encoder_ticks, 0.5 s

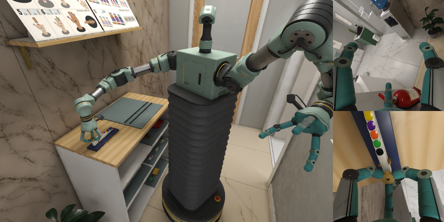R joints 75 32 -92 54 -121 88 104, 615 -307 61, 0 0 -100, 29 96 0, 21, tips 0 -20 132, 16 9 132, -15 10 130. L joints 147 36 85 130 34 131 33, 250 524 392, 90 -13 -41, -26 -92 -30, 142, tips 0 82 147, 71 -41 147, -71 -41 147. Torso joints 498. Base. Camera 761 601 732, -53 -68 -51, -78 63 -1
2898,2414,1005,2668,672,3053,3236,21,0,-20,132,16,9,132,-15,10,130,3718,2454,3018,3524,2438,3540,2424,142,0,82,147,71,-41,147,-71,-41,147,498,0,0,2048

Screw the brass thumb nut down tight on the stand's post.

2871,2412,1072,2660,608,3093,3819,7,0,-19,131,14,8,131,-14,9,129,3718,2454,3017,3524,2438,3540,2424,142,0,82,147,71,-41,147,-71,-41,147,498,0,0,2048
